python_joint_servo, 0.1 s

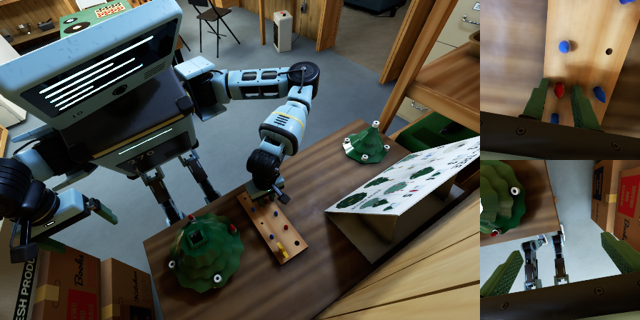R joints 154 48 -91 120 -58 99 -106, 384 -199 275, 0 0 -100, 0 -100 0, 110. L joints 128 55 -106 120 88 -79 58, 443 247 38, 0 0 -100, -12 -99 0, 32. Torso joints 354. Base. Camera 746 67 727, -58 22 -78, 51 85 -13
right.servo_j([2.693, 0.845, -1.587, 2.095, -1.019, 1.733, -1.848])
right.gripper.move(0.110)
left.servo_j([2.241, 0.959, -1.855, 2.101, 1.544, -1.378, 1.012])
left.gripper.move(0.032)
torso.move(0.354)
base.move(0.000, 0.000, 0.000)

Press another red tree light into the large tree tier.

left.servo_j([2.240, 0.957, -1.854, 2.100, 1.545, -1.379, 1.021])
left.gripper.move(0.000)
